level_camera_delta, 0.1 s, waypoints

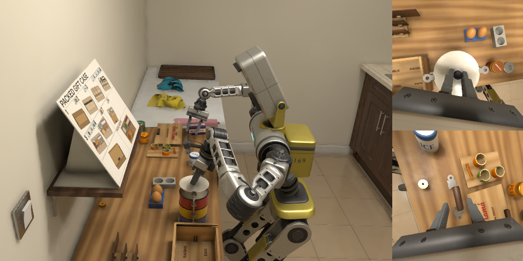R 5 890 1839, -29 91 -30, -96 -28 6, 42. L 20 790 1215, -34 93 12, 34 0 94, 19. Base. Camera 981, 1 43 90, 100 -3 0

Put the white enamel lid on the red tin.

R500499500499502499500 L500500500500500500481 B500500500
